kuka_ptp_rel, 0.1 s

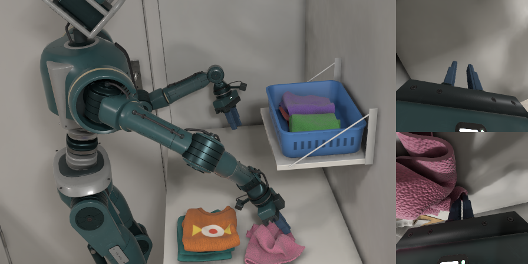R joints 71 49 -119 88 32 -45 -78, 512 -349 778, 48 -21 -85, 40 92 0, 6. L joints 27 11 -11 85 29 -93 -36, 543 180 869, 24 -28 -93, -75 -66 0, 24. Torso joints 466. Base. Camera -25 -1564 1845, 20 85 -48, 96 -27 -8

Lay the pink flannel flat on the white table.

R: PTP_REL {A1 -0.15, A2 0.01, A3 -0.01, A4 -0.17, A5 -0.11, A6 0.19, A7 0.04}
R: GRIP(6.8)
L: PTP_REL {A1 0.03, A2 -0.01, A3 -0.02, A4 -0.05, A5 -0.02, A6 0.01, A7 0.00}
